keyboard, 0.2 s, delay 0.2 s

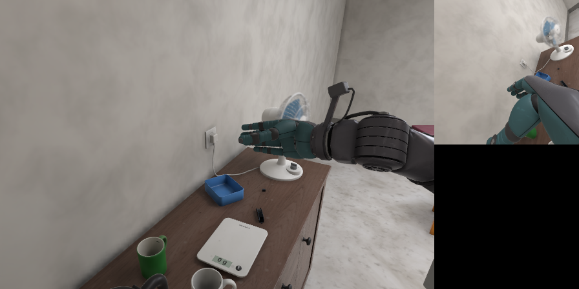R 55 204 504, -99 12 8, 10 23 97, 93, tips 15 -10 122, 21 103 119, 4 105 123, -13 105 119, -28 101 98. Camera 689, -1 41 91, 100 1 0

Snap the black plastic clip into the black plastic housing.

> x8 index -4 0 0 middle 0 -38 -6 ring 0 -36 1 little 1 -19 7
